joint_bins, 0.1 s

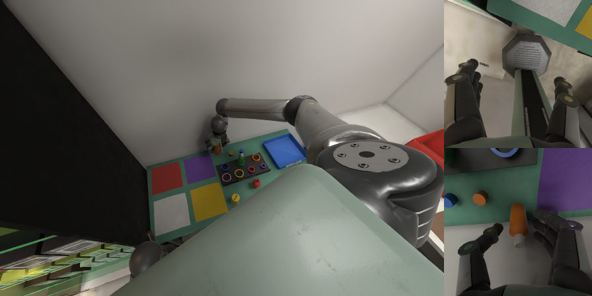R joints 55 46 -77 81 -64 -29 42, 564 -314 72, 19 -5 -98, 27 96 0, 54, tips 0 -36 145, 23 35 146, 0 35 147, -23 35 146. L joints -15 32 -54 134 28 -101 123, 211 105 102, 0 0 -100, 0 -100 0, 126, tips 0 76 145, 23 -74 147, 0 -74 147, -23 -74 147. Torso joints 869. Base. Camera 108 -47 806, 48 -32 -82, -55 -83 0

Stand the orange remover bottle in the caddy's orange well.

128 128 128 128 128 128 128 87 128 131 128 128 125 128 128 125 128 128 125 128 128 128 128 128 128 128 128 255 128 128 128 128 128 128 128 128 128 128 128 128 128 128 128 128
